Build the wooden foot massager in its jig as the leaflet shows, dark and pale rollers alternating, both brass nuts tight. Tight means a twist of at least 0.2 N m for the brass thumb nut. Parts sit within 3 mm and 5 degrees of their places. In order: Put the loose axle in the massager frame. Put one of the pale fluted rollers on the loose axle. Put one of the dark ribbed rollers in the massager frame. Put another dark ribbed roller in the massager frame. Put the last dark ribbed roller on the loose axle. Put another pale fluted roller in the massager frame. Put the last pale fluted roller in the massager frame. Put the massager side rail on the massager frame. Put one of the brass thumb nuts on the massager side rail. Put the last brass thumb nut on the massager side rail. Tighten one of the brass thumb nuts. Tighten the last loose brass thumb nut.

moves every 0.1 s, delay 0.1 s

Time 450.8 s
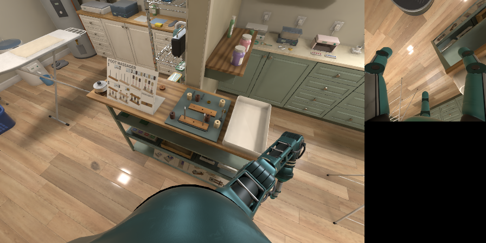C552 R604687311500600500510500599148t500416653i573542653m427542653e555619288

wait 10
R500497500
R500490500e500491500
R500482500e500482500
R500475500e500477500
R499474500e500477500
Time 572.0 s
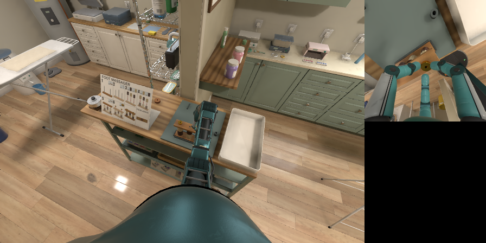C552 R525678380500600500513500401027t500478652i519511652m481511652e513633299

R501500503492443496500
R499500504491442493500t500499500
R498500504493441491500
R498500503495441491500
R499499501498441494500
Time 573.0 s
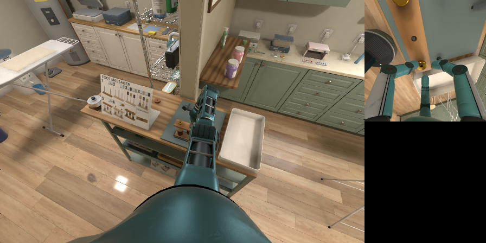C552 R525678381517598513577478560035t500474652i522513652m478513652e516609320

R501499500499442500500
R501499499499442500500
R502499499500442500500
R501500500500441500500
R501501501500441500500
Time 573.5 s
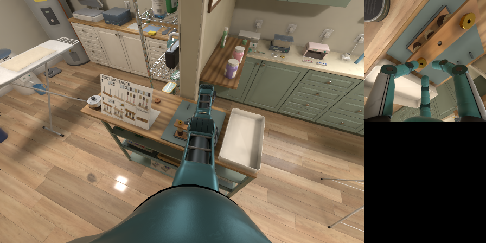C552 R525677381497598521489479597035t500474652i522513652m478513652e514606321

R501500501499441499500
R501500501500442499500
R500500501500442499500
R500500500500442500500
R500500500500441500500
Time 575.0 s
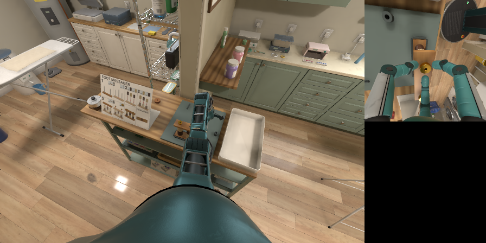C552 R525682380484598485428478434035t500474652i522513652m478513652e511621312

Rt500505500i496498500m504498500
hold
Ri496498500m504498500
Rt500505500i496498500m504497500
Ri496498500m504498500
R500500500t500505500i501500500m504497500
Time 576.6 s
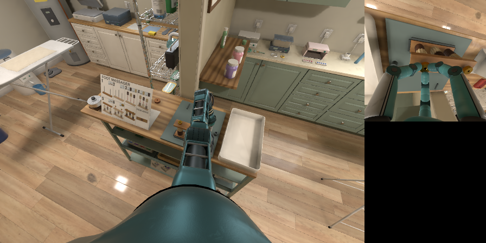C552 R525682380485598516432478570014t500483652i513508650m489506650e512612318

R496503500499564500500
R496503501500564501500
R496503501500563501500
R496503501500563501500
R496503502500563501500
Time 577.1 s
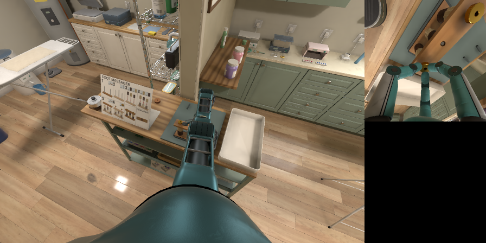C552 R525682380511597520542478588014t500483652i513508650m489506650e515609320

R497503503501564501500
R497503503501564502500
R498503503501564502500
R499503504501564501500
R500503504501564501500
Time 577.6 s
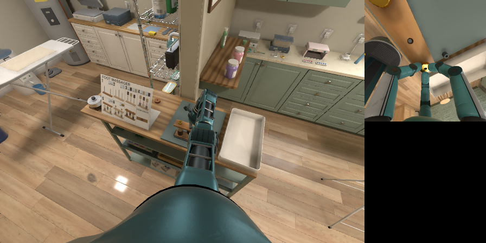C552 R525682380523597499597477501014t500483652i513508650m489506650e516615316

R501502504502564501500
R502502504502564500500
R501502503502553500500
R501502503502529500500
R501502502502509500500
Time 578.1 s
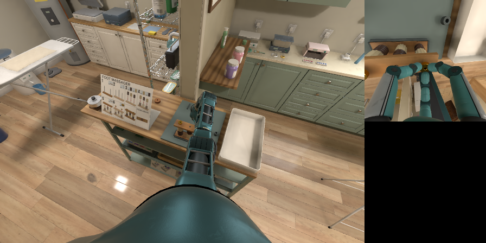C552 R525682380513597481556477421014t500483652i513508651m489506650e515620312

hold
hold
R501500502501499500500t500520489i477487484m521488485
R501498502501497500500t500510494i488493492m510494493
R501492502501494500500t500497500i502501500m495503501
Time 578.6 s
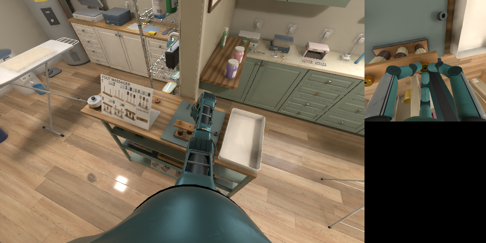C552 R524682380511597480550477416014t500483652i514508651m489506650e514620312

R500486501501488500500t500492501i509505502m489506503
R500486501501470500500t500491501i510506502m487507503
R499495499501451501500t500493501i508505502m491505502
R499500500500440501500t500498500
R500501502500438501500i501500500
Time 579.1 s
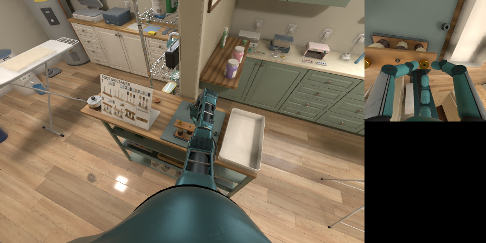C552 R525678380519598490585479451035t500474652i522513652m477513653e516617314

R500500502500437501500m501500500
R500500499499438501500
R500499498499438500500
R501499498500438500500
R501500498500438500500
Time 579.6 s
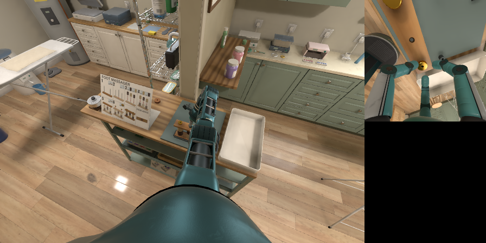C552 R525678381518598511582479554035t500474652i523513652m478513653e516608320

R501500499499438500500
R501500500499438500500
R501499500499438500500
R501500499499437500500
R501500500500437500500
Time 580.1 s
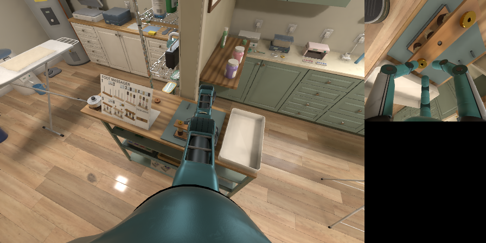C552 R525678381498598520490480597035t500474652i523513652m478513653e514606322

R501500501500438500500
R501500501500438499500
R501500501500438499500
R500500501500437500500
R500500500500438500500
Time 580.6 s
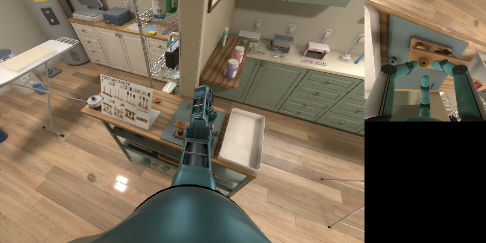C552 R526678381481598507409479535035t500474652i523513652m478513653e511614317

R499500499500438500500
R499501498500438500500
R499502499500442500500
R500509500500462500500
R500515500
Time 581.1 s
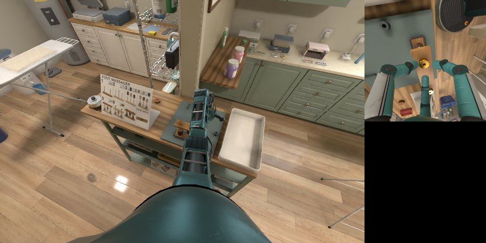C552 R525678380484598486424479439035t500474652i523513652m478513653e511620312

R500513499
hold
R500500500501500500500
hold
R500500500
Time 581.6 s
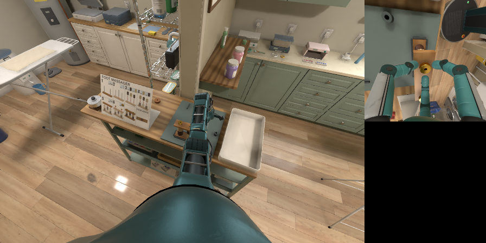C552 R525682380485598486428479434035t500474652i523513652m478513653e511621311

hold
hold
Rt500502500i498499500m503498500
Rt500504500i496498500m505497500
Rt500504500
Rt500504500i496498500m505497500
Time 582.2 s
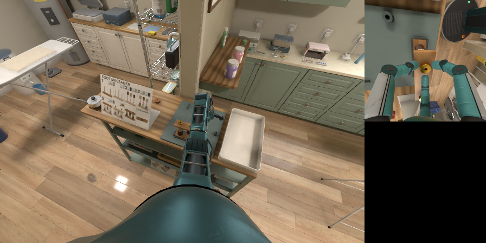C552 R525682380485598486428479434029t500477652i520512652m481511653e511621311

Rt500504500i496498500m505497500
R500500500500505500500t500504500i496498500m505497500
R501500499500525500500t500502500i500500499m501499500
R501500498500547501500t500508496i489494494m511493493
R501501498500560500500t500516491i479488487m522488485
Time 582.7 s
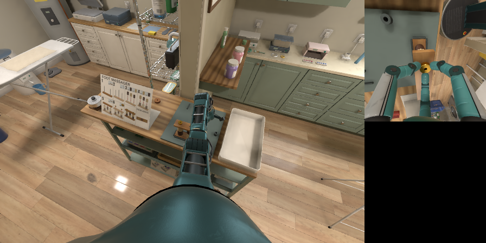C552 R525682380482598490415479452022t500480653i518510652m484509654e511620313

R500500498500563500500t500523487i472484481m529483478
R499500497499563500500i475485484m527484481
R498502497499563500500t500520489i477487485m522487484
R498502498499564500500t500520489i476486484
R497502498499564500500t500521489i476486483m523487483
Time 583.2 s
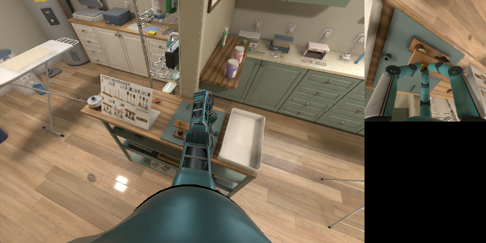C552 R525682380482598513419478554014t500482651i513508650m490506650e512613318

R496502498499563500500
R496502499499563500500
R495502500500563501500
R495502501500563501500
R495502501500563501500
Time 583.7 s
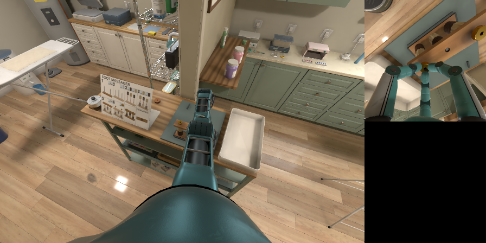C552 R525682380504597522513478597014t500482651i513508650m490506650e514608321

R495502502500563501500
R496502503501564501500
R497502503501564501500
R497502504501564502500
R498502504501563502500
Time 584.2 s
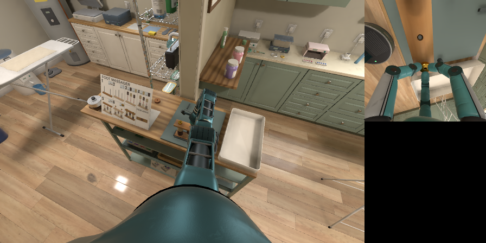C552 R525682380522597506592477531013t500482651i513508650m490506650e516613317

R499502504502563501500
R500502505502564500500
R500502504502564500500
R501502504502560500500
R501502504502539501500
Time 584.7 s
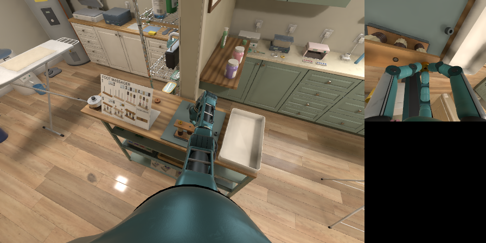C552 R525682380516597483568477431014t500482651i514508650m490506650e515619313

R500502503502516500500
hold
hold
R500500502502499500500t500520489i476486483
R500497502502497500500t500514492i483490489m516491489
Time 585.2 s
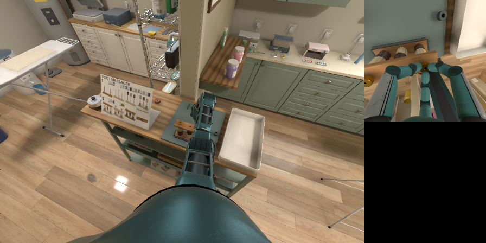C552 R524682380512597480549477416014t500482651i514508651m490506650e514620312

R500491502501494500500t500502498i497498497m500500498
R500485502501488500500t500493501i507504501m489506502
R500486502501470500500t500492501i509505502m487507502
R500494500500451500500i510506503m488507503
R500499501500440501500i505503502m494503502
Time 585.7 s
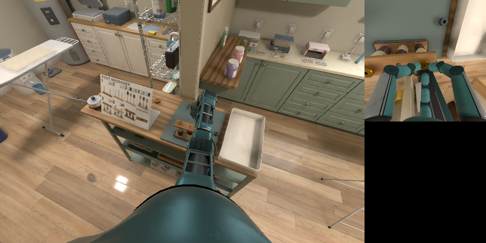C552 R524678380517598486572478435029t500476652i519511651m481511652e515619313

R500500502499438501500
R500501502499438501500
R500500500500438500500m501500500
R500499498500437500500
R501499497499437500500
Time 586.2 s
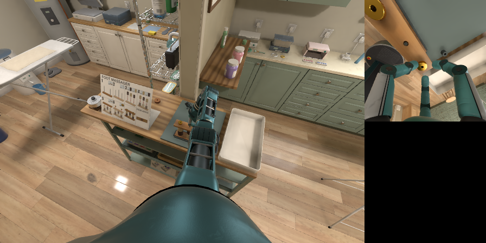C552 R525678381521598508591478534036t500474652i522513653m477513653e516611318

R501499498499438500500
R501500499499438500500
R501500500499438500500
R501500500499438500500
R501500500499438500500
